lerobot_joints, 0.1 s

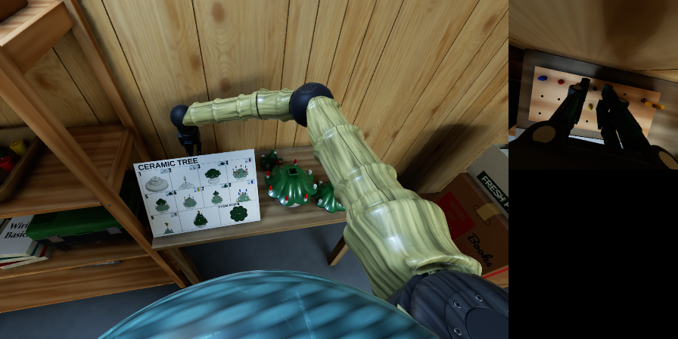R joints 85 17 72 70 81 66 -109, 916 -9 106, 19 -5 -98, -24 -97 0, 24. Torso joints 743. Base. Head -19 49. Camera 124 -25 848, 62 -21 -76, -32 -95 0
{"j1.pos": 85.1, "j2.pos": 17.0, "j3.pos": 71.9, "j4.pos": 70.2, "j5.pos": 81.0, "j6.pos": 66.1, "j7.pos": -108.7, "grip.pos": 21, "t1.pos": 743.0, "forward.pos": 0.0, "left.pos": 0.0, "turn_left.pos": 0.0, "pan.pos": -18.8, "tilt.pos": 49.3}

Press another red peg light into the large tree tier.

{"j1.pos": 83.9, "j2.pos": 14.0, "j3.pos": 71.3, "j4.pos": 66.4, "j5.pos": 79.1, "j6.pos": 63.4, "j7.pos": -111.0, "grip.pos": 21, "t1.pos": 743.1, "forward.pos": 0.1, "left.pos": 0.0, "turn_left.pos": 0.0, "pan.pos": -18.6, "tilt.pos": 49.3}
